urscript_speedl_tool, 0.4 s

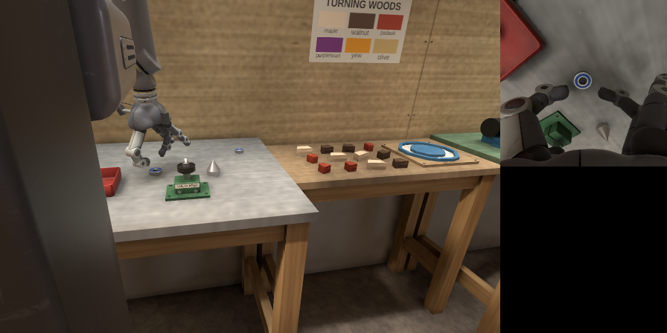R -275 303 776, -1 99 10, 39 -9 92, 48, tips 0 -37 158, 30 123 159, 0 35 160, -30 125 157. Camera 1169, 1 38 92, 100 -2 0

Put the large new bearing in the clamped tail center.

speedl(in_tool([0.002, 0.002, 0.069, 0.17, -0.10, 0.00]), a=5)
rq_move(174)
set_thumb([0.000, 0.000, 0.000])
set_index([0.000, 0.000, 0.000])
set_middle([0.000, 0.000, 0.000])
set_ring([0.000, 0.000, 0.000])
